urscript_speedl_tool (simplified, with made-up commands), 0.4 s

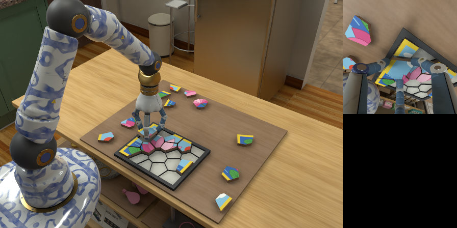R -93 778 887, -7 99 -14, 82 -3 -57, 54, tips 0 -33 147, 30 18 147, -31 18 147. Base. Camera 828, -1 62 78, 100 2 0

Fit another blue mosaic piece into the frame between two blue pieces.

speedl(in_tool([0.002, 0.000, 0.025, 0.00, -0.02, 0.00]), a=5)
rq_move(184)
set_thumb([0.000, 0.000, 0.000])
set_index([0.000, 0.000, 0.000])
set_middle([0.000, 0.000, 0.000])
set_base([0.000, 0.000, 0.000])
